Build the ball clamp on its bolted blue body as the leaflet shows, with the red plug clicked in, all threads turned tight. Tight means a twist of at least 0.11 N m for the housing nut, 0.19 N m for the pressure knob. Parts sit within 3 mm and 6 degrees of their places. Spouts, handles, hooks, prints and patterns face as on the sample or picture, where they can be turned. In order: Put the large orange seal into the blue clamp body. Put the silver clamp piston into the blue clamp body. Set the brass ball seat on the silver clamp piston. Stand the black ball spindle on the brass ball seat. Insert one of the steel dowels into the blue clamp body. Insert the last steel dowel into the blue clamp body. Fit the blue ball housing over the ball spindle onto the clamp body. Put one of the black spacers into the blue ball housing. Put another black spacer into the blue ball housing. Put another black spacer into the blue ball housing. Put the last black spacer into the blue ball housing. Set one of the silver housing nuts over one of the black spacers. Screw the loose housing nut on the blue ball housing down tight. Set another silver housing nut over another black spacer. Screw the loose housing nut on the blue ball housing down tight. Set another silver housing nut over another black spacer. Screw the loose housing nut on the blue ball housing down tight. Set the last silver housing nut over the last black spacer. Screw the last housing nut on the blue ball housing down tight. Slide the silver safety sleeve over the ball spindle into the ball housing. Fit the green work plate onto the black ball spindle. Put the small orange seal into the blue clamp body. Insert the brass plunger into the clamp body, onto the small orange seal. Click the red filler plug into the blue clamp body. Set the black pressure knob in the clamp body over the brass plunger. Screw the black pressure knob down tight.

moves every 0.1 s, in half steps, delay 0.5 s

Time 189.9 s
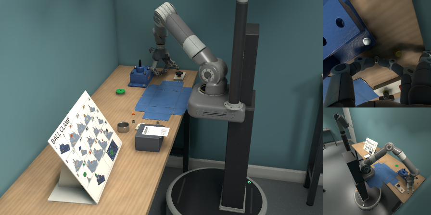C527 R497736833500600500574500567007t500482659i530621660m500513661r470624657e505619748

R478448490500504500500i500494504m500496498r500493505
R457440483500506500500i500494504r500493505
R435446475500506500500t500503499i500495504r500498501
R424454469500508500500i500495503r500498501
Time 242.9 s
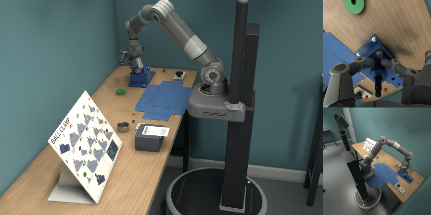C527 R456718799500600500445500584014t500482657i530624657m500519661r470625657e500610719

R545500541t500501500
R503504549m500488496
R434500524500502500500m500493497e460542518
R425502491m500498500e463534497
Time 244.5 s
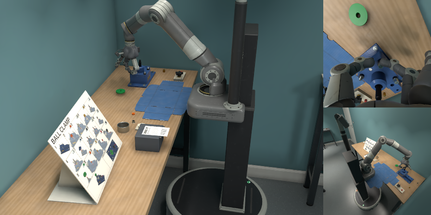C527 R451718794500600498443501582008t500482658i530624657m500513660r470625657e499610718

R540504530499500498500t500501500m500492498
R480504533m500490497
R426502521m500497499
R432500496m500499500
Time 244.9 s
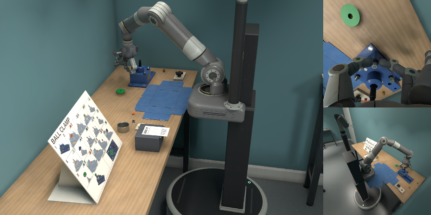C527 R450718795501600500447500585014t500479658i530624657m500516659r470625657e498611717

R470500468m500501500
R487502458t500509497
R502500477t500508497
R523498507t500503499
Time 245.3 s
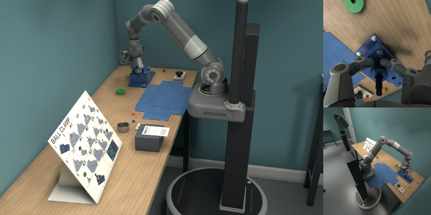C527 R456718799500600500446500584013t500481658i530624657m500517660r470625657e500610719

R517496514
Rt500499501
R502500499
hold
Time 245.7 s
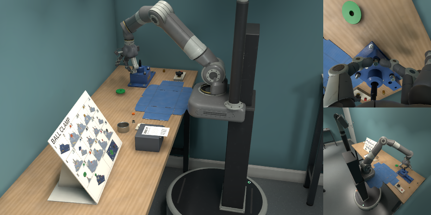C527 R450717795500600500445500584014t500479658i530624657m500516660r470625657e499611718

hold
Rm500499500
hold
hold
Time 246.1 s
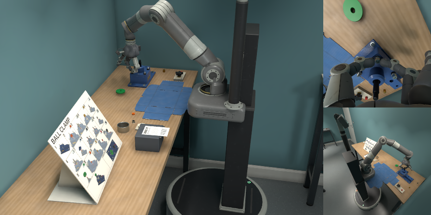C527 R453717796500600500446500584012t500482658i530624657m500517660r470625657e499610718

R500500500503492503500t500499500m500500501
R498502501507482506500
R498502501510476507500
R498500501510474508500t500499500
R499498503509478509500m500500499
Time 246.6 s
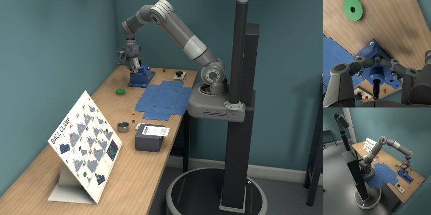C527 R453717797500600500446500584013t500481658i530624657m500518660r470625657e500610718

R501500502505484506500
hold
hold
hold
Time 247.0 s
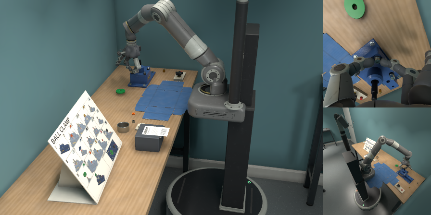C527 R453717797497600504437495577014t500481658i530624657m500518661r470625657e502608717

Rt500505500m500495500
hold
Rt500505500m500495500
Rt500503498m500495497r500499501
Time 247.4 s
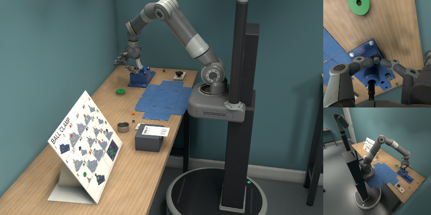C527 R453718797492599508428489568014t500480658i530624657m500518660r470625657e505605717

Rt500510493i500498502m500484490r500496503
Rt500517488i500495504m500474481r500493506
Rt500519486i500492506m500471479r500493506
Rt500520487i500492506m500472481r500492506
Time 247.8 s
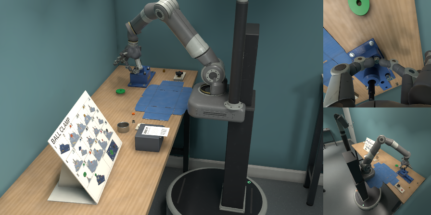C527 R453717797492599508428489569010t500482659i530624657m500515661r470625657e505605717

Ri500492506r500492506
Ri500493505m500471481r500492506
Ri500492505r500492505
R500500500502506499500i500492505m500471480r500492505
R500500500502518499500
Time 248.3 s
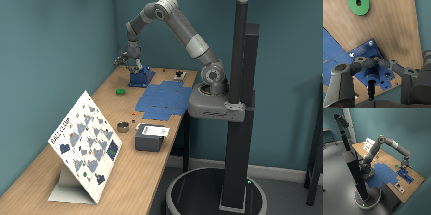C527 R453717797492599508428489569006t500483658i530620660m500513659r470619662e505605717

R501502502500530500500i500495504r500493504e484510483
R501502502501538502500i500495503r500494503
R501502502500544500500i500494504r500495503
R501502502500546500500i500493504r500496502
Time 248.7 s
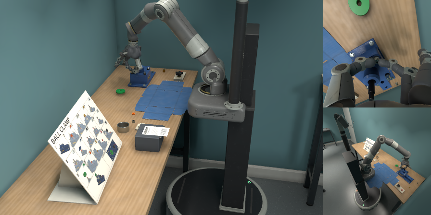C527 R453717797492599508428489569006t500484658i530611666m500513659r470610669e505605717

R501502502500544500500i500494504r500496502
R501502502500542500500i500494503r500498501
R501502502500532500500
R501502502502518499500t500520486r500498500
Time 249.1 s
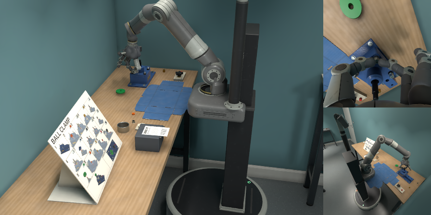C527 R453717797493599510443488581006t500484658i530605671m500513659r470602673e503606713

hold
R501502502500504500500
hold
hold
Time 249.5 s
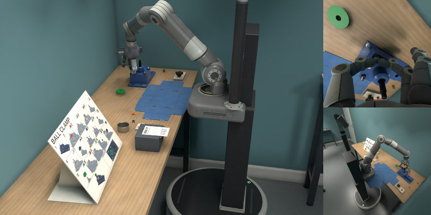C527 R453717797497599511473489596006t500484658i530597675m500513659r470597676e499609710

R501502502501512502500
R501502502501526502500
R501502502500532500500
R501502502500534500500e478522486
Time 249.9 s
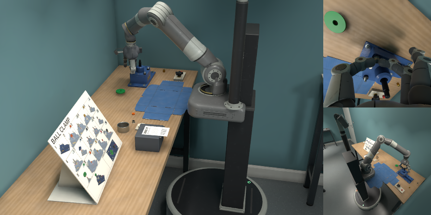C527 R453717797498599512481488597006t500484658i530595676m500513660r470595676e497610709

R501502502500534500500
R499502503502530499500
R499504503500520500500
R499504503500510500500
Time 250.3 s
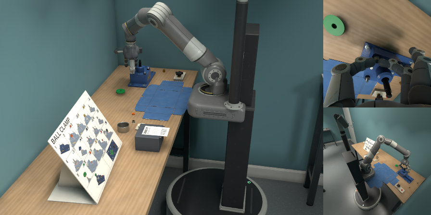C527 R453717797499599512490488599006t500484658i530595676m500513660r470595676e496611708

hold
hold
hold
R501502502t500511493m500484491
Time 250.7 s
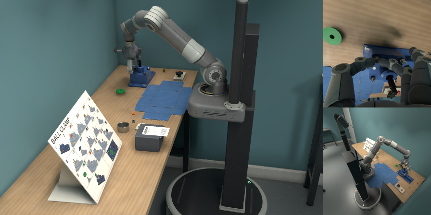C527 R453717797502599512513488598007t500483659i530595676m500513660r470595676e493615705

Rt500501500m500499500
Rt500498500m500501500
Rt500497500m500503500
R499502503t500496499m500505500
Rt500494499i500509496m500507500r500508496
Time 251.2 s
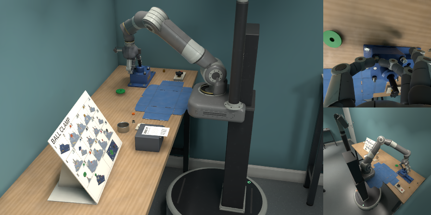C527 R453717797502599512517488598007t500483659i530595676m500514660r470595676e492616705

Ri500519490r500518490
Ri500520488m500503500r500520488
R499494498t500499500i500516490r500519488
R500476496t500501500i500511491r500513490
R497466484500494500500t500498500i500510492m500504500r500509493
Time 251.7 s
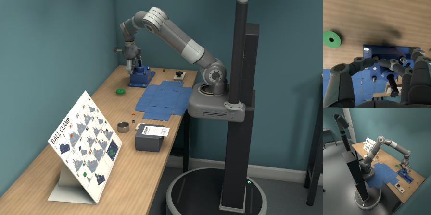C527 R453717797502599512518488598014t500480659i530595676m500517660r470595676e492616705

R489478452498482501500
R482496422497472499500m500503500
R477504407497466499500i500501499r500505496
R478506404497466499500
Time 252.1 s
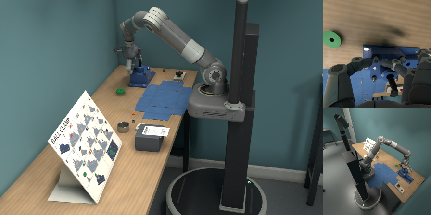C527 R453716797502599512517488598021t500476658i530616664m500520660r470618662e492616705

R484506404497464499500r500503497
R489506404497464499500e537474461
R496506405496464500500e539476465
R503508406496466500500e542474472
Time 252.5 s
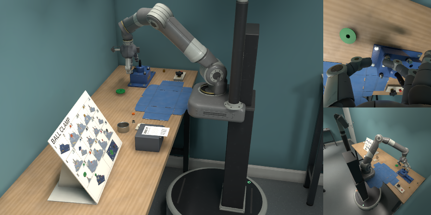C527 R450712785500599511502489599026t500475658i530624657m500524660r470621660e497610700

R507506406497466497500e547474478
R510506407497464497500e547474483
R512508406497464497500
R514506407497466499500
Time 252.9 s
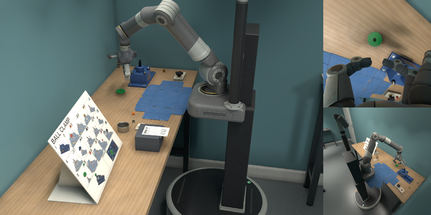C527 R447714764498600509475491596026t500474658i530624657m500524660r470625657e506604691

R516506407497466499500
R519506408497464497500
R519508408497464497500
R519508408497466497500
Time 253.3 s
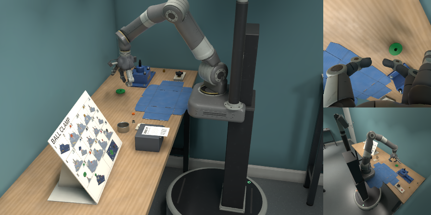C527 R448715743497600506450493586027t500474658i530624657m500524660r470625657e516598685

R523506408497466497500
R522506408497464497500
R522506409498464496500e526494490
R521506407498466496500e522498485
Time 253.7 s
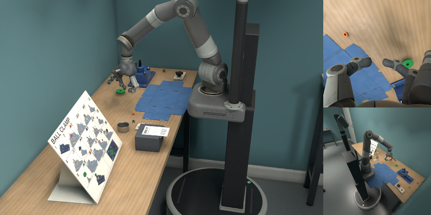C527 R452717722497600504428495569027t500474658i530624657m500524660r470625657e527593683

R521508407498466496500
R521506411498466496500
R519506416497468497500
R517510428497472499500
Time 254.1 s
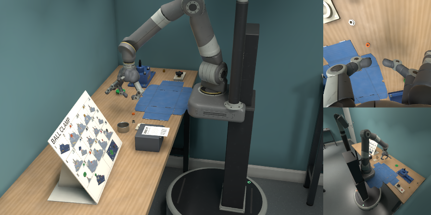C527 R457718702497600501412497548027t500474658i530624657m500524660r470625657e535590683

R511518457499484498500
R503522483499494498500
R498514496
hold
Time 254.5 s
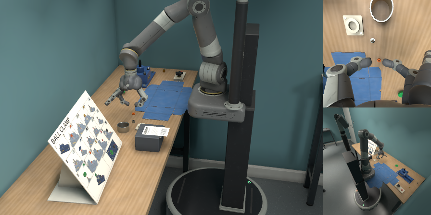C527 R461720682500600501403499523027t500474658i530624657m500524660r470625657e539590680

hold
R500500500
hold
hold
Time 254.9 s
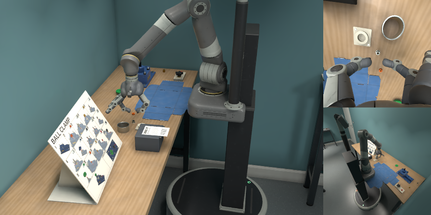C527 R463724673501600500401501512027t500474658i530624657m500524660r470625657e538591677

R498518501500490500500
R495536503500482500500
R495544503500484500500
R497540503501488502500
R499534503
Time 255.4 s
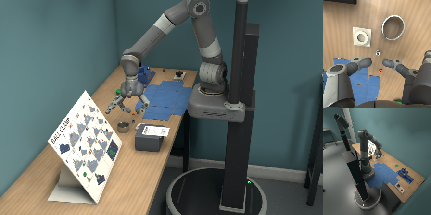C527 R463724673501600500401501512027t500474658i530624657m500524660r470625657e538591677

R498526501498498501500
R498514501
R500504500
hold
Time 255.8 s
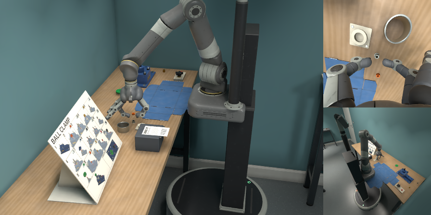C527 R462731674501600500400501502027t500474658i530624657m500524660r470625657e533593674

hold
hold
R500500500t500504500m500496500
R500502500t500505500m500495500
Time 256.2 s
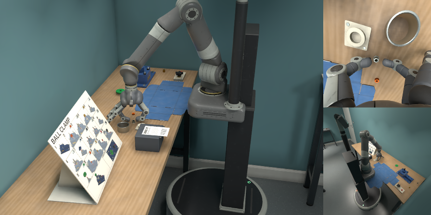C527 R462736674500600500400500500027t500474658i530624657m500524660r470625657e530595672

Rm500495500
Rt500504500m500495500
Rt500503500m500495500
Rt500503500m500495500
Rt500503500m500495500
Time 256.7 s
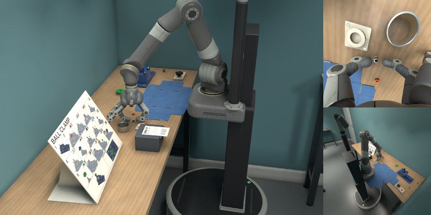C527 R462736674500600500400500500024t500475658i530624657m500522660r470625657e530595672

Rt500504500m500495500
Rt500504500m500495500
Rt500504500m500495500
Rt500500499m500498499r500499501
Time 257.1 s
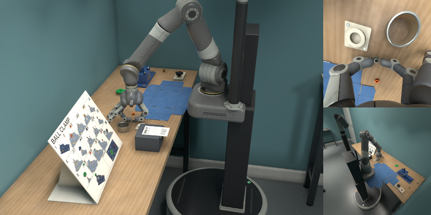C527 R462736674500600500400500500013t500480658i530624657m500516660r470625657e530595672

Rt500501498i500495504m500496497r500494505
R501500502i500493506r500493506
R502486508t500504498i500493506m500495498r500493506
R502470519500498500500i500492506r500492506
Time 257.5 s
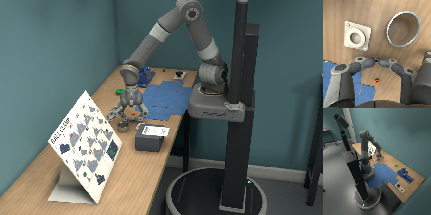C527 R462736674500600500400500500006t500483659i530624657m500512661r470625657e530595672

R506468546500492500500i500492506r500492506e519484527
R506474574500490500500i500493505r500492505
R509478591500488500500i500494504m500495497r500493505
R508480598502486499500
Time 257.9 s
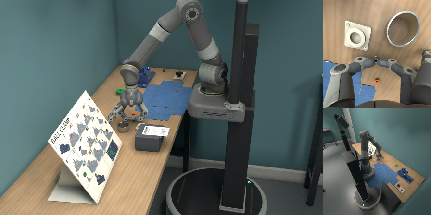C527 R462736674500600500400500500006t500482658i530620661m500511660r470620661e530595672

R509480600502486499500i500497502r500496503
R509480600502486499500t500503499i500497502r500498501
R509478601500486500500
R510478599500488500500
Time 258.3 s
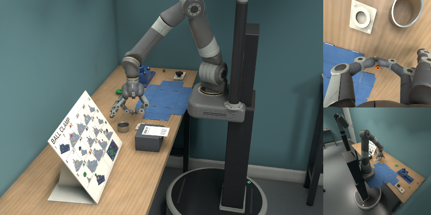C527 R463729686500600499400500494005t500483658i530611668m500512661r470611668e533592678

R508480598502488499500t500503498r500499500
R508480598502486499500e493500519
R508480598502486499500
R509480600502486499500
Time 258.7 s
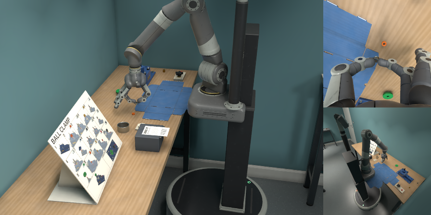C527 R465725708500600500401500483005t500483658i530607670m500511661r470606671e535589688

R509480600502488499500
R509480600500488500500
R510480599500486500500
R510480599502486499500
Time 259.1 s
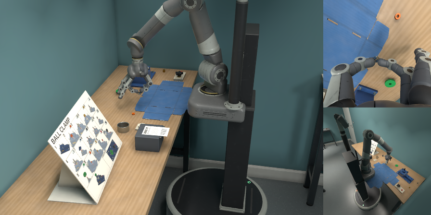C527 R467720730500600499404500473005t500483659i530607671m500511660r470605671e535588695

R508478598502486499500e471512522
R508478598502486499500e468514526
R508480598502488499500e469516532
R510482597501488502500e468518537
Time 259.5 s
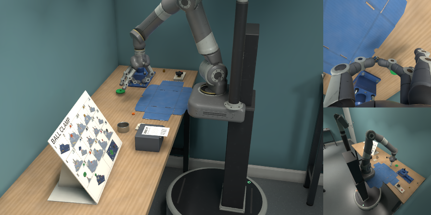C527 R469716752500600499407500463005t500483659i530607671m500511660r470605671e532589701

R507484587501488502500e473518537
R507490572502490499500
R504506542502494499500
R500520515
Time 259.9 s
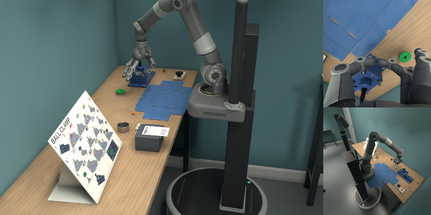C527 R471711774501600500412500453005t500483659i530606671m500511660r470605671e526592707

R501516502
R500506500
hold
hold
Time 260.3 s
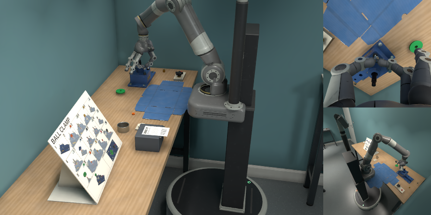C527 R473708791500600500416500446005t500483659i530606671m500511660r470605671e520596715

hold
R502500499
hold
hold
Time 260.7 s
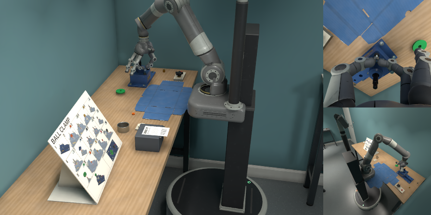C527 R473711792500600500416500446005t500483659i530606671m500511660r470605671e518597717

R499504498
R498508496
R497508499
R496506502
R499506503
R499506503
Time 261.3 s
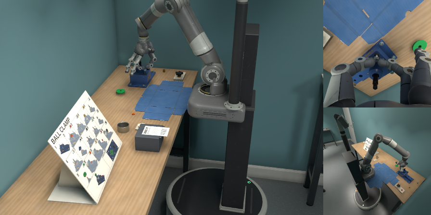C527 R473711792500600500416500446005t500483659i530606671m500511660r470605671e518597716

R500506500
hold
R501502497
hold
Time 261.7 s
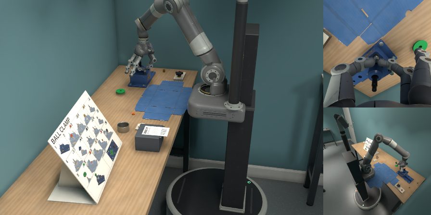C527 R472713792500600500416500446005t500483659i530606671m500511660r470605671e517597717

hold
hold
R500502500
R500504500m500496498
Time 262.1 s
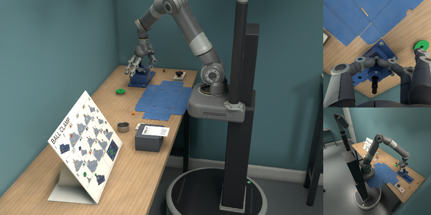C527 R472714792500600500416500446005t500483659i530606671m500511660r470605671e516598717

R500502500t500501499m500499499
Rt500499500m500501500
R500498500t500498500m500503500
Rt500496500m500504500
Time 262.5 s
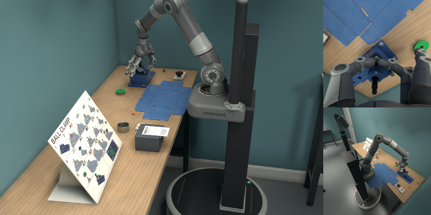C527 R472714792500600500416500446005t500483659i530606671m500511660r470605671e516598717

R505504496t500497500i500505497m500506500r500506497
R511510490t500499500i500511492m500504500r500512492
R515510480t500501499i500514490r500514491
R516508482i500512490r500512491
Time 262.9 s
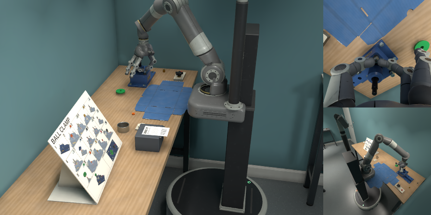C527 R472715792500600500416500446006t500482658i530606671m500511660r470605671e516598717

R513504529i500508493r500509493
R501502574i500505496
R478502558r500504496
R466506518m500491498r500502498e469520505
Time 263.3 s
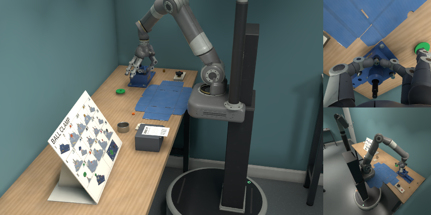C527 R474716790500600500416500446014t500479659i530613666m500517660r470612666e517597717

R470502450r500502498e495496469
R489498415m500498499r500504496e524476452
R521498440r500504496e534474469
R534504482t500508497m500501500e525484493
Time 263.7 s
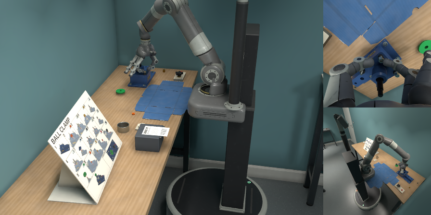C527 R474716797500600500416500446020t500480658i530624658m500524662r470623659e516598720

R528502546t500506498e496506524
R510500584t500502499r500504496e471526547
R480500558e468528535
R465504516m500491498e474518510
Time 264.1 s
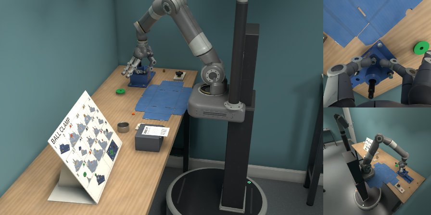C527 R472716788500600500416500446019t500474660i530624657m500516660r470622659e515598716

R471502452e499494474
R489498415m500498499e525474453
R521500440t500501500e533474467
R533506480t500507498e523486494
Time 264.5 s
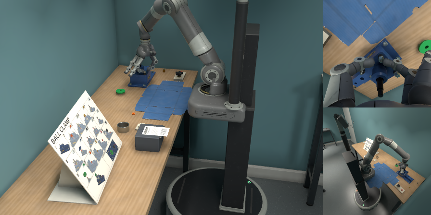C527 R474716797500600500416500446019t500481658i530624657m500524662r470622660e515599719

R526504547m500501500e497508526
R511498585t500502500e473526546
R480500558e467528533
R466504513m500491498e473518508
